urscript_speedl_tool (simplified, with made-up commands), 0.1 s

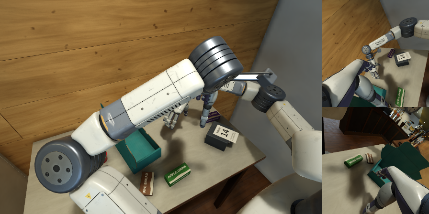R 89 576 551, 0 100 0, -68 0 -73, 96, tips 15 -12 123, 21 106 124, 4 106 125, -13 107 122, -28 104 102. L 125 325 358, 0 100 0, -17 0 -99, 96, tips 15 12 123, 21 -106 124, 4 -106 125, -13 -107 122, -28 -104 102. Base. Camera 743, 0 66 75, 100 0 0

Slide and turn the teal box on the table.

right: speedl(in_tool([-0.029, 0.070, 0.008, 0.00, 0.00, 0.00]), a=5)
right: rq_move(0)
right: set_thumb([0.001, 0.050, 0.005])
right: set_index([0.000, -0.050, 0.005])
right: set_middle([0.000, -0.055, 0.000])
right: set_ring([0.000, -0.055, 0.000])
right: set_little([0.000, -0.040, 0.020])
left: speedl(in_tool([0.000, 0.000, 0.000, 0.00, 0.00, 0.00]), a=5)
left: rq_move(0)
left: set_thumb([0.000, 0.000, 0.000])
left: set_index([0.000, 0.000, 0.000])
left: set_middle([0.000, 0.000, 0.000])
left: set_ring([0.000, 0.000, 0.000])
left: set_little([0.000, 0.000, 0.000])
set_base([0.000, 0.000, 0.00])
